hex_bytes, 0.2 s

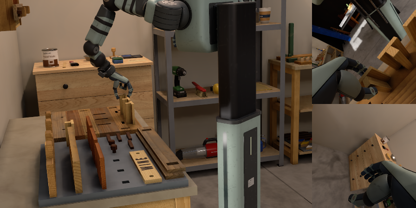R 120 266 2473, -1 100 0, -85 -1 53, 50, tips 13 8 105, 18 71 106, 3 71 105, -10 72 102. L -170 436 2035, 1 100 3, -98 2 -21, 34, tips 13 -15 104, 20 -62 105, 6 -62 105, -8 -36 47. Base. Camera 540, -1 23 97, 100 5 0

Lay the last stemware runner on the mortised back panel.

80280480180080080060B80080080080080080080080080080080080087684E6F580080080068280081F8007FF7C98018007C280080081583C800800800
